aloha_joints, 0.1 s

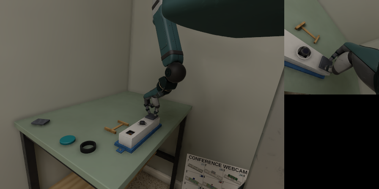R joints 4 80 128 -67 -18, 384 -18 876, 4 -19 -98, 98 18 0, 11, tips 15 28 124, 15 65 126, 6 43 74. Torso joints 907. Base. Camera -107 387 1133, 79 -55 -26, -55 -83 8
[0.068, 1.395, 2.235, -1.163, -0.316, 0.11, 0.015, 0.028, 0.124, 0.015, 0.065, 0.126, 0.006, 0.043, 0.074, 0.907, 0.000, 0.000, 0.000]

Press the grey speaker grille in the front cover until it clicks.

[0.071, 1.410, 2.221, -1.164, -0.318, 0.11, 0.015, 0.028, 0.124, 0.015, 0.065, 0.126, 0.006, 0.043, 0.074, 0.907, 0.000, 0.000, 0.000]
